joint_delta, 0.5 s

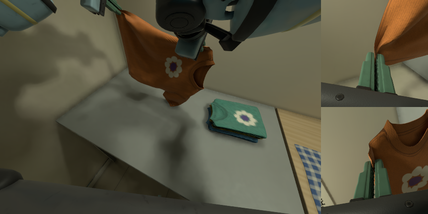R joints 158 12 -105 99 72 -97 18, 578 -79 1130, 73 -38 -56, -50 26 -83, 4. L joints 134 37 -72 74 73 -65 -74, 739 226 1192, 79 -26 -55, -50 25 -83, 3. Torso joints 356. Base. Head 6 49. Camera 209 8 1254, 66 7 -75, 10 -99 0

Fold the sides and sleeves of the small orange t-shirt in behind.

R475567508491391555394502 L515463484490420527603502 T502 B500500500
